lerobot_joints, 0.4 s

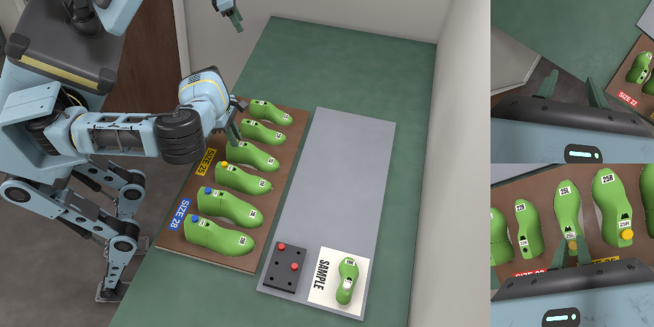R joints 135 24 -110 114 -103 79 112, 494 -96 86, 34 -12 -93, -34 -94 -1, 17. L joints 126 70 -83 118 -100 84 48, 519 346 189, 42 0 -91, 0 -100 0, 53. Torso joints 365. Base. Camera 483 -1098 1099, 3 67 -74, 100 -4 0
{"right_j1.pos": 135.4, "right_j2.pos": 24.2, "right_j3.pos": -110.0, "right_j4.pos": 114.5, "right_j5.pos": -103.1, "right_j6.pos": 78.9, "right_j7.pos": 112.0, "right_grip.pos": 15, "left_j1.pos": 126.4, "left_j2.pos": 69.8, "left_j3.pos": -82.6, "left_j4.pos": 117.9, "left_j5.pos": -100.5, "left_j6.pos": 84.3, "left_j7.pos": 48.4, "left_grip.pos": 48, "t1.pos": 365.1, "forward.pos": 0.0, "left.pos": 0.0, "turn_left.pos": 0.0}

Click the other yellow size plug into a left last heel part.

{"right_j1.pos": 134.7, "right_j2.pos": 24.0, "right_j3.pos": -110.3, "right_j4.pos": 113.8, "right_j5.pos": -102.9, "right_j6.pos": 78.5, "right_j7.pos": 111.5, "right_grip.pos": 0, "left_j1.pos": 126.4, "left_j2.pos": 69.6, "left_j3.pos": -82.6, "left_j4.pos": 117.7, "left_j5.pos": -100.4, "left_j6.pos": 84.3, "left_j7.pos": 48.3, "left_grip.pos": 48, "t1.pos": 364.5, "forward.pos": 0.0, "left.pos": 0.0, "turn_left.pos": 0.0}
